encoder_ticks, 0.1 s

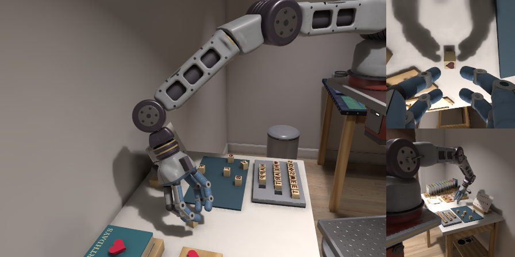R joints -21 82 43 27 72 139, 805 349 52, -37 32 -87, -65 -76 0, 27, tips 18 -21 146, 18 22 147, -18 20 146, -18 -20 146. Torso joints 553. Base. Camera 800 862 491, 0 -92 -40, -100 3 -6
1812,2980,2538,2357,2869,3628,27,18,-21,146,18,22,147,-18,20,146,-18,-20,146,553,0,0,2048

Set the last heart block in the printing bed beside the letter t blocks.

1812,3001,2519,2357,2867,3627,27,18,-21,146,18,22,147,-18,21,146,-18,-21,146,553,0,0,2048
